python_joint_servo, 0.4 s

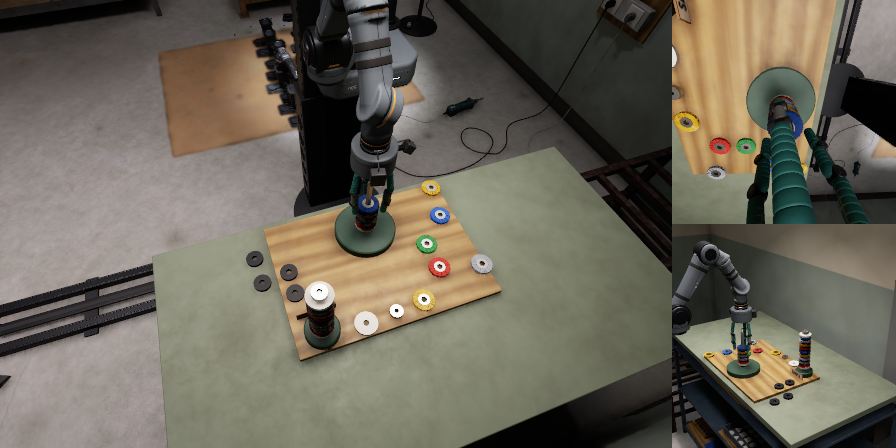R joints 41 -42 26 121 -10 38 34, 493 -103 154, 1 0 -100, -69 -72 -1, 67. Torso joints 806. Base. Camera 1012 -372 914, -53 19 -83, 33 94 0
arm.servo_j([0.724, -0.725, 0.455, 2.113, -0.166, 0.656, 0.598])
arm.gripper.move(0.067)
torso.move(0.806)
base.move(0.000, 0.000, 0.000)

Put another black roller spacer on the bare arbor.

arm.servo_j([0.711, -0.707, 0.375, 2.083, -0.202, 0.786, 0.566])
arm.gripper.move(0.055)
